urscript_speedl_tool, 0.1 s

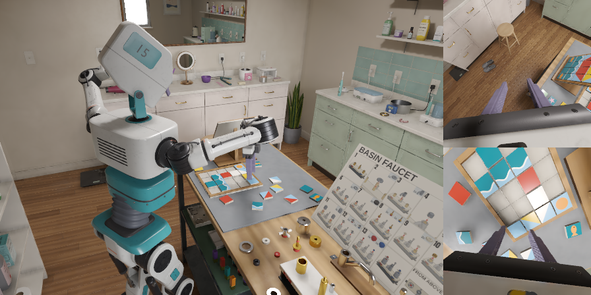R 154 781 1276, 8 100 -2, 31 -1 95, 64. L -320 479 1630, 18 87 46, 93 0 -36, 55. Base. Camera 850, 0 45 89, 100 -1 0

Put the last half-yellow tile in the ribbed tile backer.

speedl(in_tool([-0.242, 0.016, 0.017, 0.07, 0.09, 1.33]), a=5) # right
rq_move(127) # right
speedl(in_tool([0.000, 0.000, 0.000, 0.00, 0.00, 0.00]), a=5) # left
rq_move(145) # left
set_base([0.000, 0.000, 0.00])
